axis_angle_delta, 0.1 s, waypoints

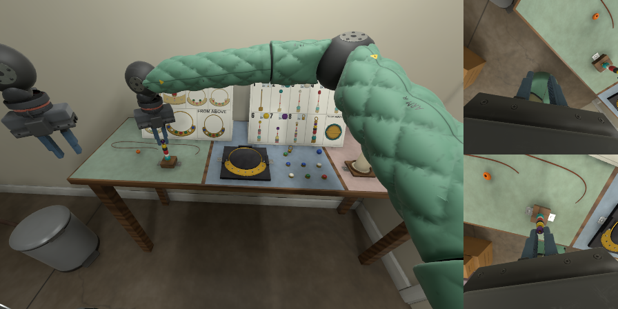R 606 316 119, 0 1 -100, 54 -84 -1, 13. L 452 501 180, 0 0 -100, 56 -83 0, 30. Head 7 41. Camera 143 17 487, 75 9 -66, 12 -99 0

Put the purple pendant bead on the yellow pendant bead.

right position: 0.0 0.0 -0.6; rotation: -0.16 -0.32 -0.93 0.9; gripper: 0.8
left position: 0.0 0.0 0.0; rotation: -0.53 0.79 -0.31 0.2
head: 0.3 0.0
